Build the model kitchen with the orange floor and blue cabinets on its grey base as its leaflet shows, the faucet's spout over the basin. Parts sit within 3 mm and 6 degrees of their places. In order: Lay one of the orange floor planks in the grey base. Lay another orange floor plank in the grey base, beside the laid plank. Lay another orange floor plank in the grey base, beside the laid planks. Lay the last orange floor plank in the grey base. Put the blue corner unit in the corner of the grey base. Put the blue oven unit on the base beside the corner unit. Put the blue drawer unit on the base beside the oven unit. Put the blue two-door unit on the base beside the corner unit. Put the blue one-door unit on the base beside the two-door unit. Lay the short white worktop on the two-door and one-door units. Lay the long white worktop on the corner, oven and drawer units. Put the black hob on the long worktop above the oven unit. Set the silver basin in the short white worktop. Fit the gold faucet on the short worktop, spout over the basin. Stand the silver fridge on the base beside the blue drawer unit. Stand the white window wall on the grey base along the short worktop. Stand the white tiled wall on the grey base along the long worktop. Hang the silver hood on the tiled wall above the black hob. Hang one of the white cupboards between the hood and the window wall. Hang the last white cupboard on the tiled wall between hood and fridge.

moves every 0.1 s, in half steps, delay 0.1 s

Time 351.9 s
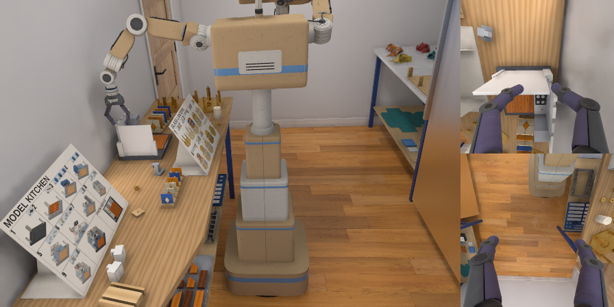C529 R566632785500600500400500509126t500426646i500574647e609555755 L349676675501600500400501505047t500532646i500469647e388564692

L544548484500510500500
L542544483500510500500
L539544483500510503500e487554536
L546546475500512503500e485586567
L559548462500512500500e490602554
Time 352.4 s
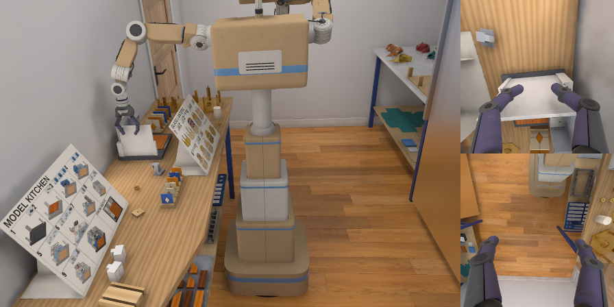C529 R566632785500600500400500509126t500426646i500574647e609555755 L359689672500600500401500514047t500532646i500469647e386573695

L566552456501514498500
L572552445501516498500
L583556428500518500500e512596476
L589556412502518501500e519590451
L585548407502514501500e524572432
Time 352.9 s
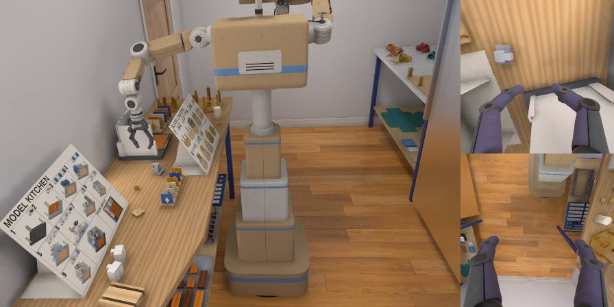C529 R565632785500600500400500509126t500426646i500574647e609555755 L378704658501600500404501528047t500532646i500469647e386599700

L568536421499508502500e522548441
L548524441
L526514467
L511504486
hold
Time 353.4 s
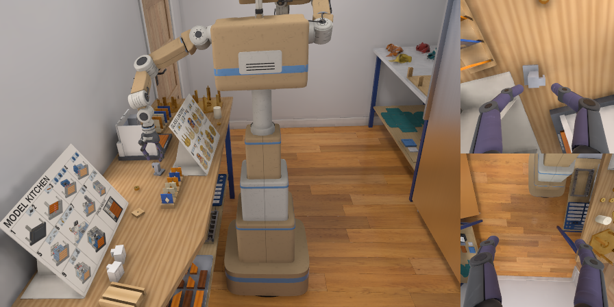C529 R566632785500600500400500509126t500426646i500574647e608555755 L391712643500600500406500533047t500532646i500469647e391612687

hold
hold
hold
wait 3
L500498497
L500500497
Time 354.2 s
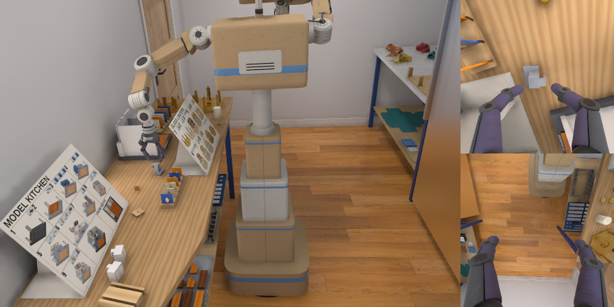C529 R566632785500600500400500509126t500426646i500574647e608555755 L391712643500600500406500533047t500532646i500469647e391612687

hold
hold
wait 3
L503516500
L503534500
L504538498
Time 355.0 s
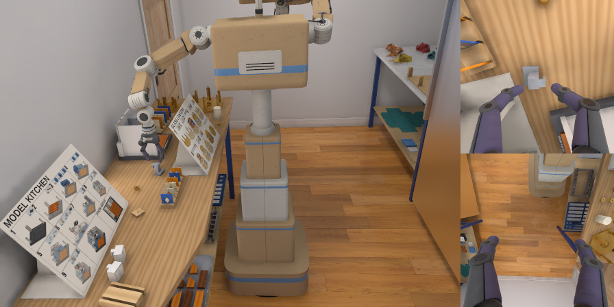C529 R566632785500600500400500509126t500426646i500574647e608555755 L391713643500600500406500533047t500532646i500469647e392613687

L501528498502500501500
L503514500
L503502497500500500500
hold
Lt500494500i500506500
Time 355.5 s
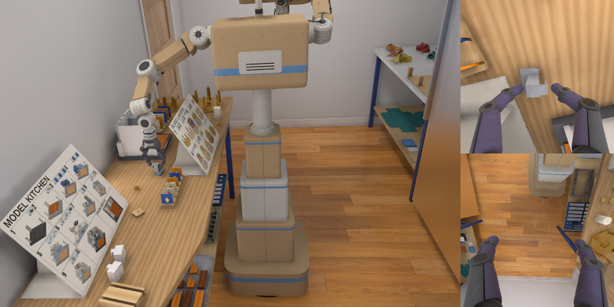C529 R566632785500600500400500509126t500426646i500574647e608555755 L391720643500600500406500533047t500532646i500469647e394617685

Lt500488500i500512500
Lt500488500i500512500
Lt500496499i500507498
L503498500t500492497i500514495
Lt500486494i500523491
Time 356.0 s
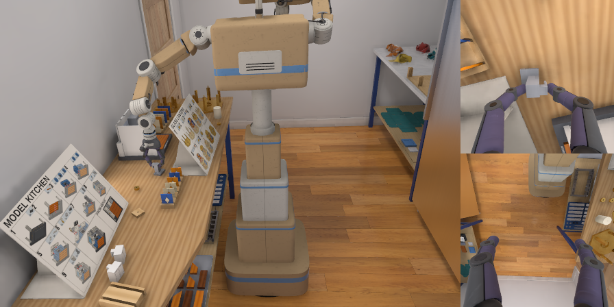C529 R566632785500600500400500509126t500426646i500574647e608555755 L391719643500600500406500533031t500524647i500476647e394616685

Lt500484494i500523491
Lt500483494i500524491
hold
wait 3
L501486498
L501470498
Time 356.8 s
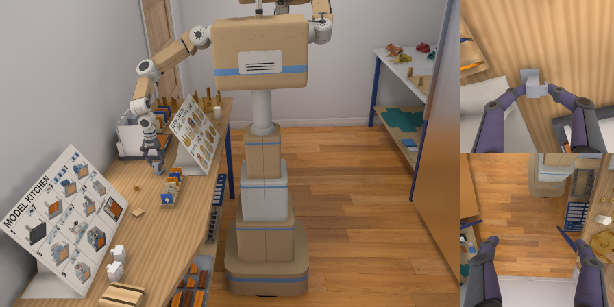C529 R566632785500600500400500509126t500426646i500574647e608555755 L391720643500600500406500533029t500523646i500477646e394616685

L496448502
L487428510500498500500
L470408527500494500500
L454398545501492498500
L438396558501492498500
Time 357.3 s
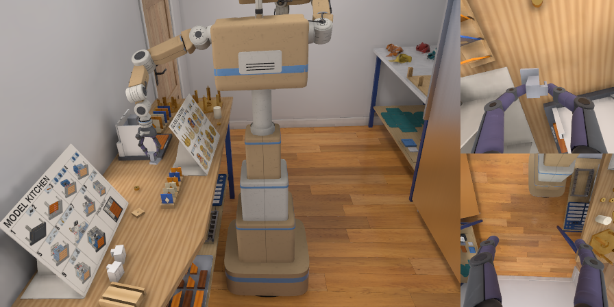C529 R566632785500600500400500509126t500426646i500574647e608555755 L387703647500600500405500531029t500523646i500477646e389606690

L431402560501492498500
L428404560503490500500
L425402558501488498500
L427402559501488498500
L430408564500490500500
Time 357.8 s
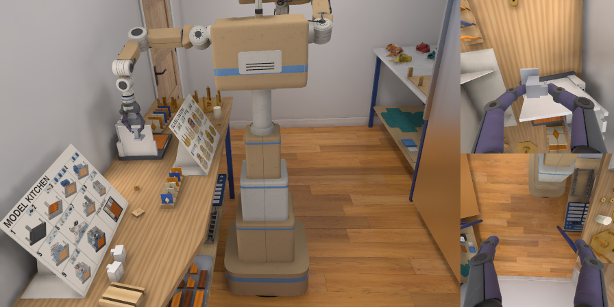C529 R565632785500600500400500509126t500426646i500574647e609555755 L368677663500600500402500522029t500523645i500477646e385583705

L435426581500490500500
L438446599502490501500
L441468612502490501500
L445490613500490500500
L450524604500492500500
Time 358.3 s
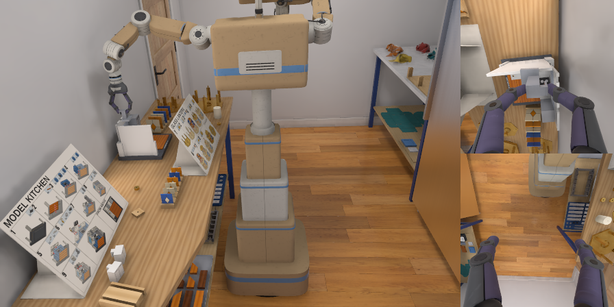C529 R566632785500600500400500509126t500426646i500574647e609555755 L352664685500600500401500514029t500523645i500477646e389566716

L460554588502494501500
L477562554502496501500
L491550521502496501500
L500530503
hold
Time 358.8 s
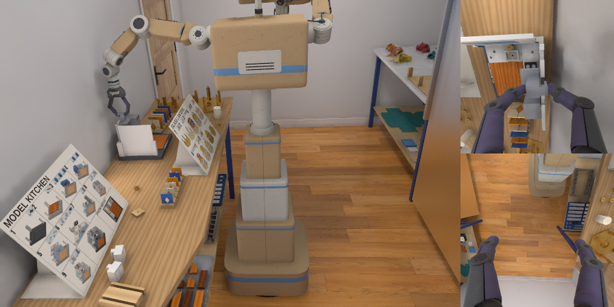C529 R565632785500600500400500509126t500426646i500574647e609555755 L343676704501600500400500508029t500523645i500477646e388571717

hold
hold
L503498497
hold
hold
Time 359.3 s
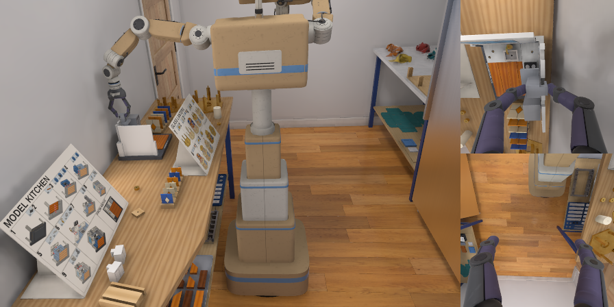C529 R566632785500600500400500509126t500426646i500574647e609555755 L343677704500600500400500508029t500523645i500477646e388572717

hold
hold
hold
hold
L504496495
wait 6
L498500499
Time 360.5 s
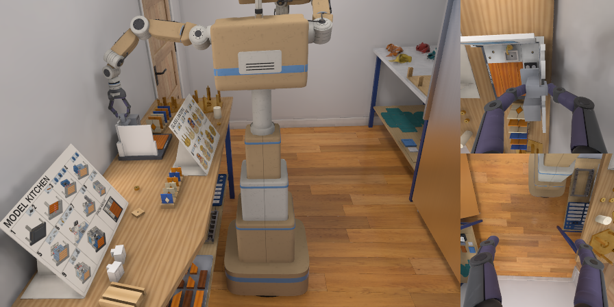C529 R565632785500600500400500509126t500426646i500574647e609555755 L343677704500600500400500508029t500523645i500477646e388572717

L496504499
L497508497498500499500
L500510497
L501510498
L503510497
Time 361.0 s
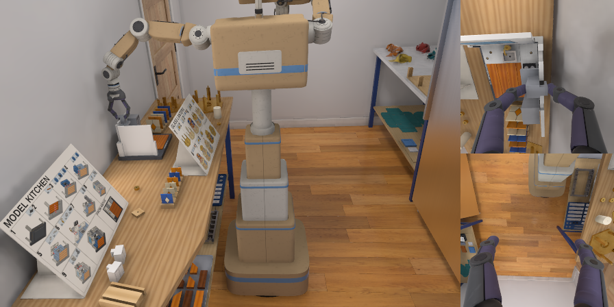C529 R565632785500600500400500509126t500426646i500574647e609555755 L342679704501600499400501508029t500523645i500477646e387574715

L503510497
L501510498
L501510498
L503508497
L504508498
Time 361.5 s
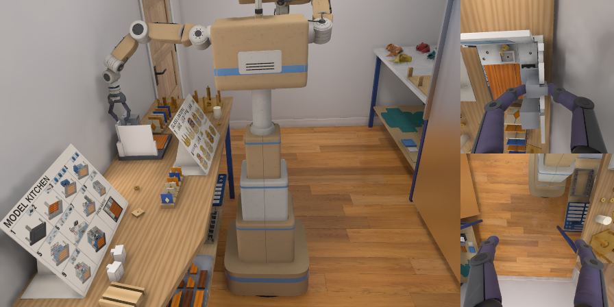C529 R566632785500600500400500509126t500426646i500574647e609555755 L342683704500600499400501508029t500523645i500477646e386576714

L504510498
L503510497
hold
hold
hold
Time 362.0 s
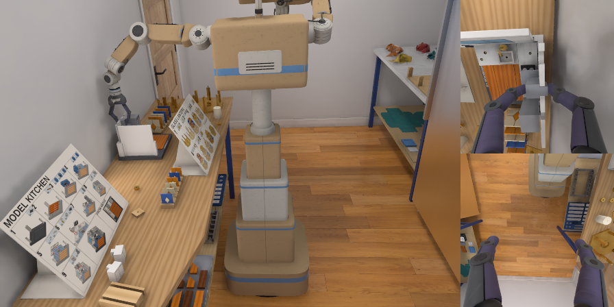C529 R565632785500600500400500509126t500426646i500574647e609555755 L342684704500600499400501508029t500523645i500477646e386578714

hold
hold
hold
L503498497497500500500
L504498498494500501500
L504498498492500501500
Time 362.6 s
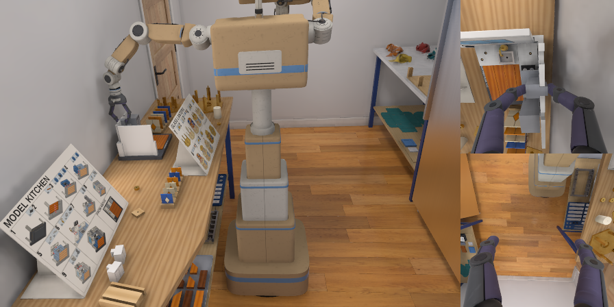C529 R566632785500600500400500509126t500426646i500574647e609555755 L342685704500600498400500508029t500523645i500477646e386577714

L501500498492500501500
L501500498490500500500
L503498497493500499500
L504498498496500499500
hold
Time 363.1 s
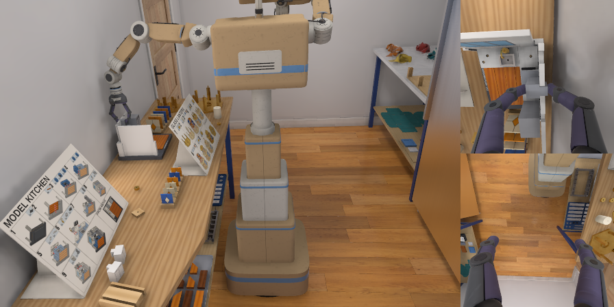C529 R566632785500600500400500509126t500426646i500574647e609555755 L342685704500600491400501508029t500523645i500477646e387577717

L503498497
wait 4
Lt500492497i500513496
Lt500499500i500501500
Lt500502500i500498500
Lt500504500i500496500
hold
hold
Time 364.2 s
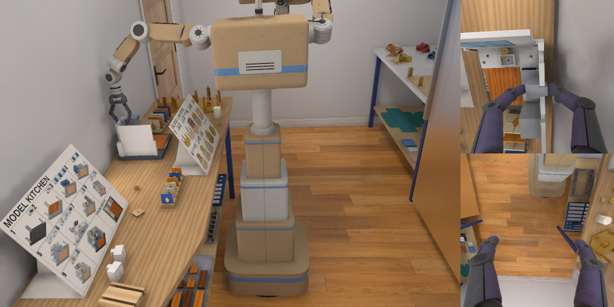C529 R565632785500600500400500509126t500426646i500574647e609555755 L342685704501600490400501508034t500525646i500474647e387577717

Lt500501500
Lt500501500i500499500
L503484497
L503462497
L512448489504496501500
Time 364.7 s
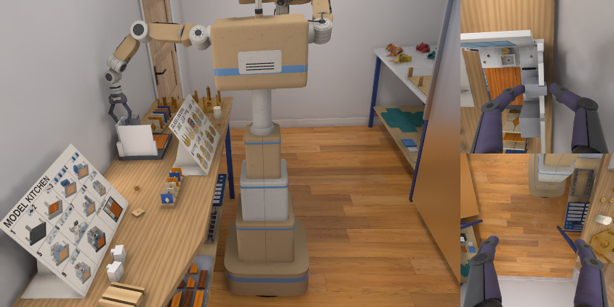C529 R565632785500600500400500509126t500426646i500574647e609555755 L342683704501600490400501508039t500528646i500472646e387576717

L530450473510490500500
L540462460514486501500t500507500i500493500e506474499
L540472460513488500500e503486497
L529482470510492500500e501492496
Li500498500e499496494
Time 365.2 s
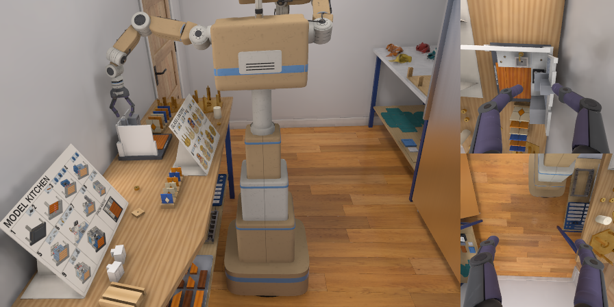C529 R566632785500600500400500509126t500426646i500574647e609555755 L349673697500600499400500499051t500534646i500467646e389568718

hold
hold
hold
B498500500
B494499500
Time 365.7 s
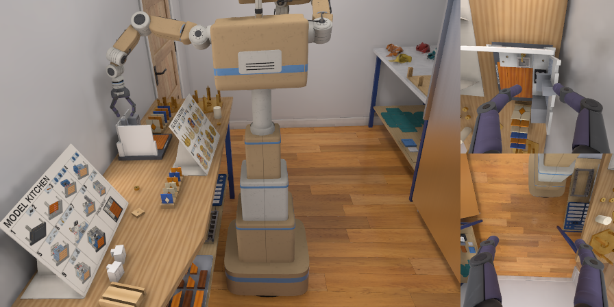C529 R565632785500600500400500509126t500426646i500574647e609555755 L350673697500600500400500499053t500535645i500466646e389567718

B488498500
B482498499
B474497499
B468496499
B462494499
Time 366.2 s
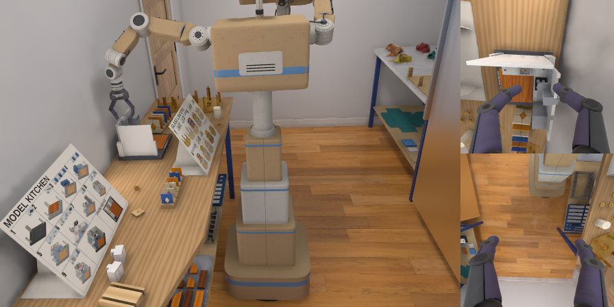C529 R566632776500600500400500509126t500426646i500574647e609555747 L350673688500600500400500499053t500535645i500466646e389567710

L504496495 B456494499
B451493499
B445493499
B442492499
B436491499
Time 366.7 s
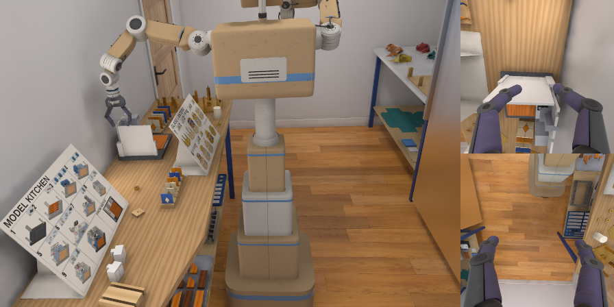C529 R568632751500600500400500509126t500426646i500574647e611555723 L352673664500600500400500499053t500535645i500466646e390567687

B433491499
B431491499
B428490498
B427490498
B425490498
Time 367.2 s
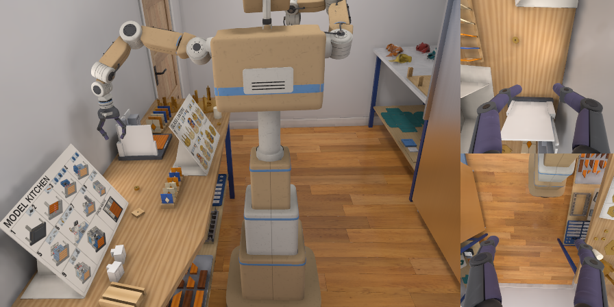C529 R570632714500600500400500510126t500426646i500574647e612555688 L353673628500600501400500500053t500535645i500466646e392567653

B423490499
B424490499
B425490498
B426490498
B428490499
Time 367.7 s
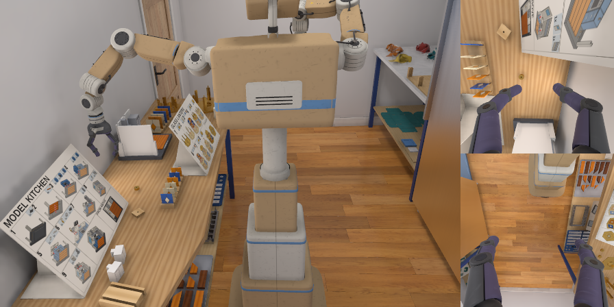C529 R571632674500600500401500511126t500426646i500574647e614555648 L354673590500600501400500500053t500535645i500466646e393567614

B430490499
B434491498
B436491498
B441492499
B444492499
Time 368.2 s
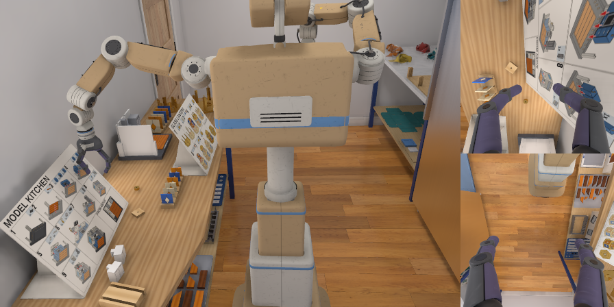C529 R573632639500600500401500511126t500426646i500574647e615555611 L356673555500600501400500501053t500535645i500466646e395567579

B449493499
B454494499
B461495499
B466495499
B473496499
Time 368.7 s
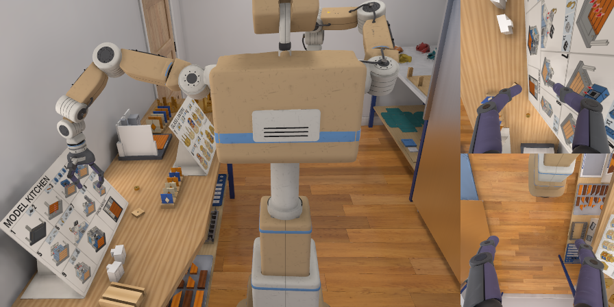C529 R574632614500600500401500512126t500426646i500574647e616555585 L356673531500600501400500501053t500535645i500466646e395567554

B480497500
B486498500
B492499500
hold
hold
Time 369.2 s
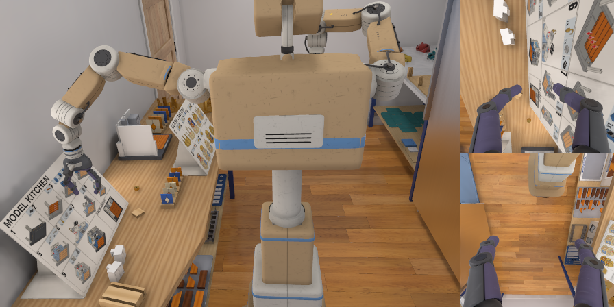C529 R574632606500600500401500512126t500426646i500574647e616555575 L357673523500600501400500501053t500535645i500466646e396567544

hold
hold
hold
hold
hold
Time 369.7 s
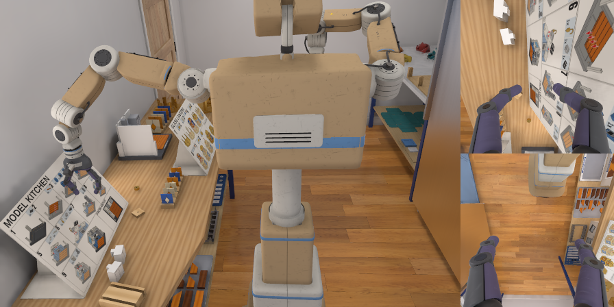C529 R574632606500600500401500511126t500426646i500574647e617555575 L357673524500600500400500501053t500535645i500466646e396567544

hold
L516516480
L534538461500498500500
L552558439500496500500
L565572426500494500500
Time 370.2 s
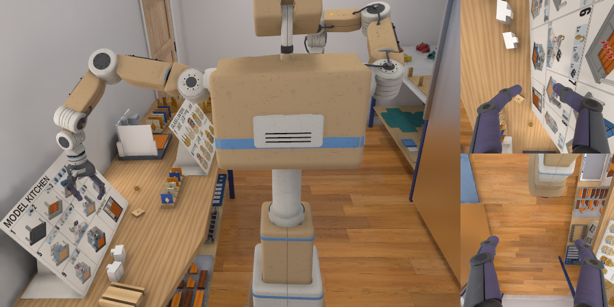C529 R574632606500600500401500512126t500426646i500574647e616555575 L361679519500600500400500500053t500535645i500466646e395569542

L572582417500492500500
L571584421500492500500
L565592429499494502500
L554596443499494502500
L533580465
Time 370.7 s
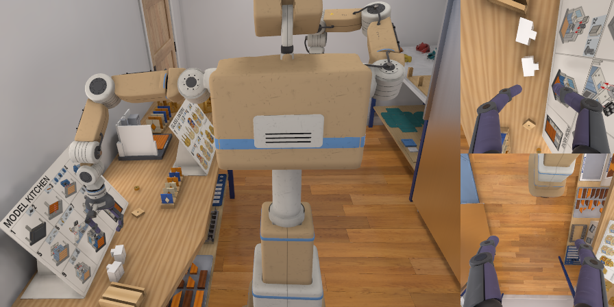C529 R574632606500600500401500512126t500426646i500574647e616555575 L378702500500600500400500495053t500535645i500466646e391586532

L517560485
L507528495
hold
L501498498
hold
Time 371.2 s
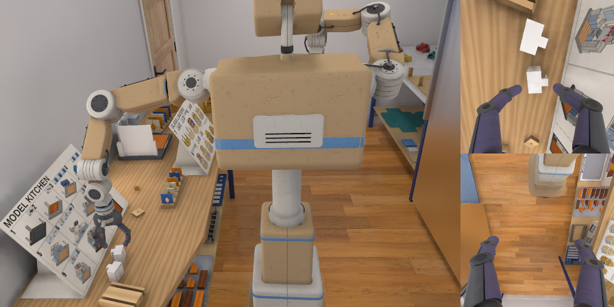C529 R574632606500600500401500512126t500426646i500574647e616555575 L381713497500600500400500493053t500535645i500466646e392597526

hold
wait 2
L501516498500498500500
L500536497
L500538497
L500526497
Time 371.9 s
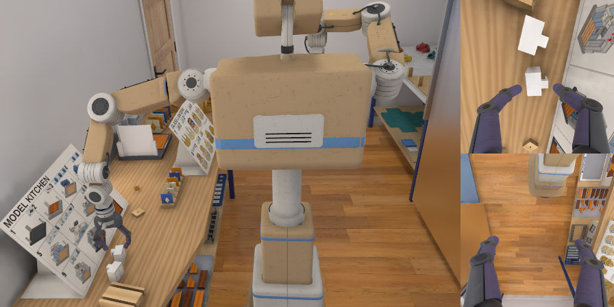C529 R574632606500600500401500512126t500426646i500574647e616555575 L381715497500600500400500492053t500535645i500466646e393600524

L503512497
hold
hold
Lt500495500i500506500
Lt500489500i500512500
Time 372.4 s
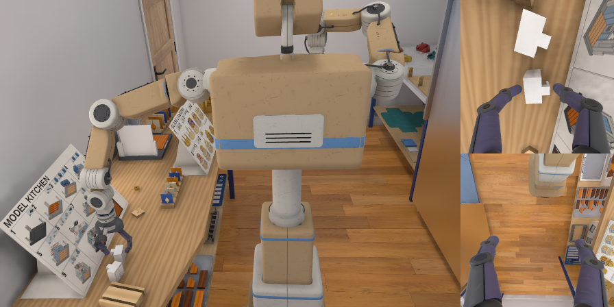C529 R574632606500600500401500512126t500426646i500574647e616555575 L381721497500600500400500492053t500535645i500466646e393603523

Lt500489500i500512500
Lt500499500i500503499
Lt500495499i500510497
L501498498t500488496i500519493
Lt500484495i500523492
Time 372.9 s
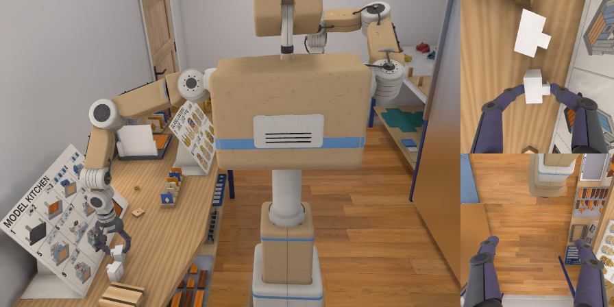C529 R574632606500600500401500512126t500426646i500574647e616555575 L381721497500600500400500492038t500528646i500474646e393603523

hold
Lt500483495i500523492
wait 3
L501486498
L501470498
L500448503
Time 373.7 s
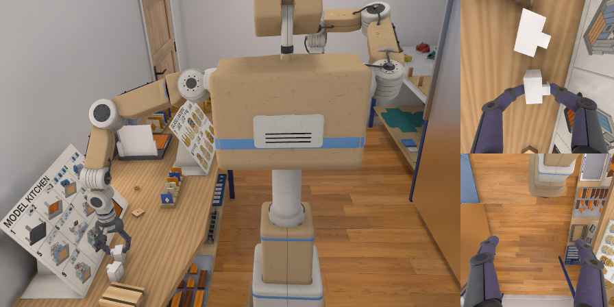C529 R574632606500600500401500512126t500426646i500574647e616555575 L380720497500600500400500492035t500526645i500475646e393602523

L496428512
L488408534
L480398556
L473398576
L468404587
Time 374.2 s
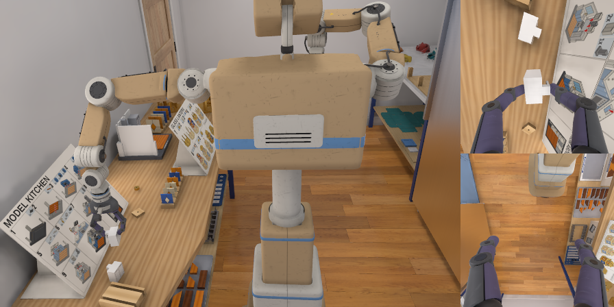C529 R574632606500600500401500512126t500426646i500574647e616555575 L378701504499600500400499492035t500526645i500475646e391585533

L467408589501502498500
L466410593501508498500
L466412590501514498500
L468418585501518498500
L476438565501514498500
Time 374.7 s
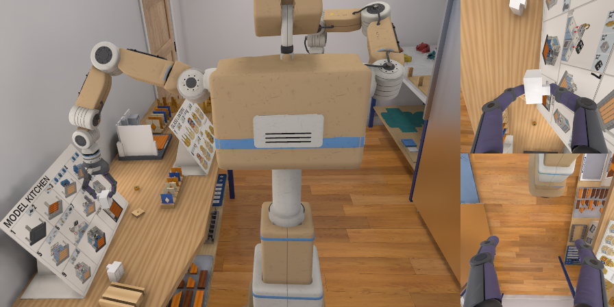C529 R574632606500600500401500512126t500426646i500574647e616555575 L368678528500600500400500497035t500526645i500475646e398562547

L485456544501508498500
L494476521500504500500
L498490506
L501496498
hold
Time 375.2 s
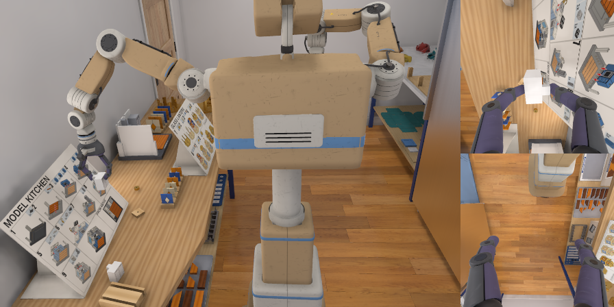C529 R574632606500600500401500512126t500426646i500574647e616555575 L364668538500600500400500505035t500526645i500475646e402556551

hold
B502500500
B505501500
B509502500
B513502501
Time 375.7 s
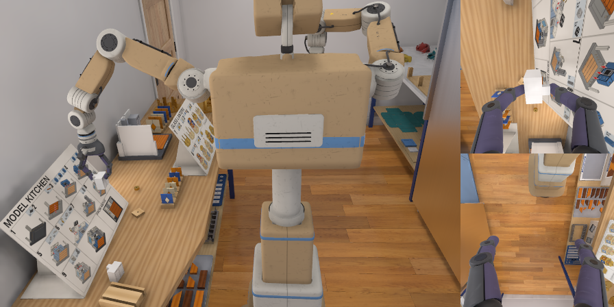C529 R574632607500600500401500512126t500426646i500574647e616555576 L364668540500600500400500505035t500526645i500475646e402556552

B517503501
B520504501
B523504500
B528504501
B531505501
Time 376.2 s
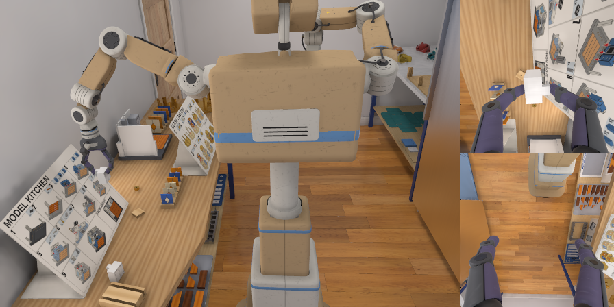C529 R573632618500600500401500511126t500426646i500574647e616555585 L364668550500600500400500505035t500526645i500475646e401556561

B533506501
B536507501
B539507501
B541507501
B544507501
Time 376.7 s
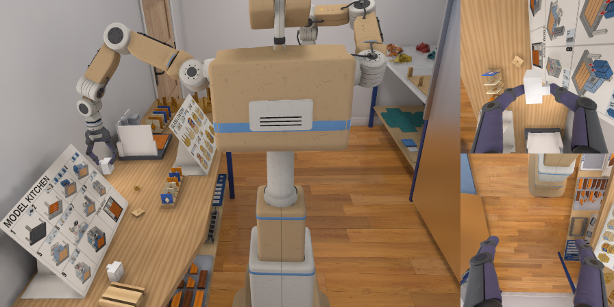C529 R571632637500600500401500511126t500426646i500574647e614555604 L362668568500600500400500504035t500526645i500475646e400556578

B545508501
B547508502
B547508502
B549509501
B551509501
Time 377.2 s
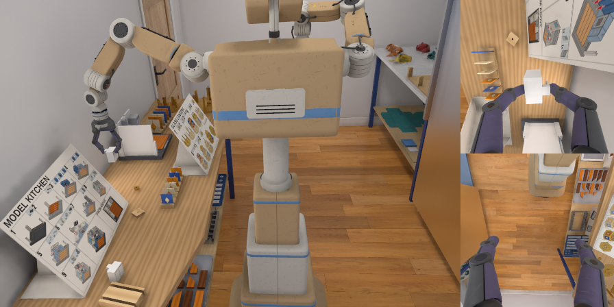C529 R570632659500600500401500510126t500426646i500574647e613555628 L361668589500600500400500504035t500526645i500475646e398556601

B551509502
B549509502
B550509501
B548508501
B548508502
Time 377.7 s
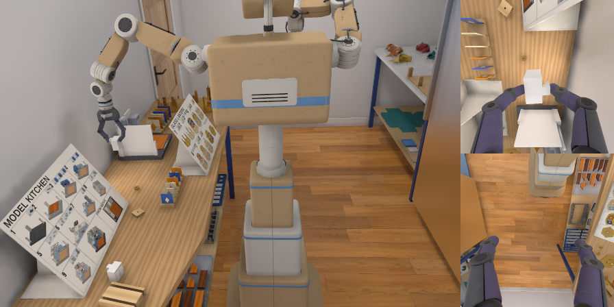C529 R567632688500600500400500510126t500426646i500574647e610555655 L359668617500600500400500503035t500526645i500475646e396556627

B547508502
B546508501
B543508501
Lt500483494i500523493 B542508501
B539507501
